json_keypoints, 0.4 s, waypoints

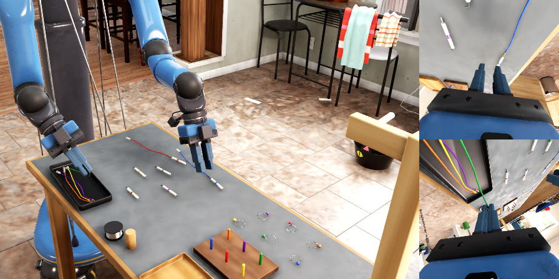R 594 -272 86, 70 23 -68, 6 92 38, 3. L 729 8 58, 40 -5 -91, 4 100 -4, 22. Camera 1544 -678 719, -67 57 -48, 64 77 3
{"right": {"points": [509.7, -299.6, 167.1, 593.1, -282.6, 81.7, 594.5, -261.3, 90.4]}, "left": {"points": [680.9, 14.0, 167.9, 729.9, 28.9, 57.4, 728.4, -12.8, 59.0]}}

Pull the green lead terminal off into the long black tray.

{"right": {"points": [528.4, -300.2, 113.3, 611.6, -288.0, 26.1, 613.6, -257.4, 38.5]}, "left": {"points": [707.5, 38.9, 151.6, 777.7, 51.5, 52.8, 772.7, 10.0, 52.8]}}
